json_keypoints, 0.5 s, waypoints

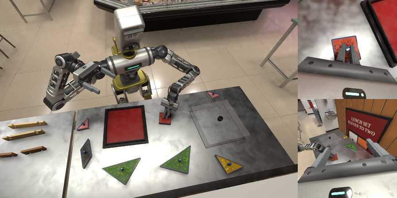R 342 -193 1307, 72 64 -26, 69 -69 20, 110. L 412 100 905, 39 -48 -79, -78 -63 0, 13. Base. Camera 811 -177 1782, -54 22 -81, 39 92 -1
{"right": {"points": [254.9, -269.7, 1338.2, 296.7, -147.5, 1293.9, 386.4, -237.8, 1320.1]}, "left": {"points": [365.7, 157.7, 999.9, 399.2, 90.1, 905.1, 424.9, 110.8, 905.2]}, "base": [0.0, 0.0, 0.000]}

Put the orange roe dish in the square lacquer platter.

{"right": {"points": [254.9, -269.7, 1338.4, 296.6, -147.6, 1294.1, 386.4, -237.9, 1320.4]}, "left": {"points": [362.2, 147.5, 1035.7, 400.9, 83.7, 941.3, 416.6, 96.3, 941.3]}, "base": [-0.6, -0.1, 0.000]}
